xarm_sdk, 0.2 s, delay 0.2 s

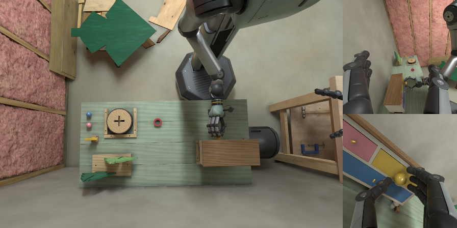R 496 -213 148, 97 -23 0, -17 -72 68, 39, tips 0 -27 145, 23 23 146, 0 29 147, -23 24 146. L 498 54 558, -13 -99 -7, -94 14 -32, 126, tips 0 76 145, 23 -74 147, 0 -74 147, -23 -74 147. Base. Camera 441 -456 1190, -10 3 -99, 25 97 0
right.set_servo_cartesian([496.4, -212.9, 148.0, 89.9, -47.4, 76.9])
right.set_gripper_position(264)
right.move_thumb(0.0, -27.4, 144.8)
right.move_index(23.0, 23.4, 146.0)
right.move_middle(0.0, 29.4, 146.8)
right.move_ring(-23.0, 23.7, 146.1)
left.set_servo_cartesian([497.6, 54.1, 558.2, -102.4, -71.1, -175.5])
left.set_gripper_position(850)
left.move_thumb(0.0, 75.7, 144.9)
left.move_index(23.0, -74.1, 146.5)
left.move_middle(0.0, -74.1, 146.5)
left.move_ring(-23.0, -74.1, 146.5)
base.move(0.0, 0.0, 0.0)

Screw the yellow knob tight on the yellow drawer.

right.set_servo_cartesian([496.8, -213.8, 147.7, 89.8, 6.8, 76.8])
right.set_gripper_position(255)
right.move_thumb(0.0, -28.3, 144.7)
right.move_index(23.0, 27.3, 146.1)
right.move_middle(0.0, 27.3, 146.5)
right.move_ring(-23.0, 26.2, 146.4)
left.set_servo_cartesian([497.6, 54.3, 558.3, -102.6, -71.0, -175.3])
base.move(0.1, 0.0, 0.0)
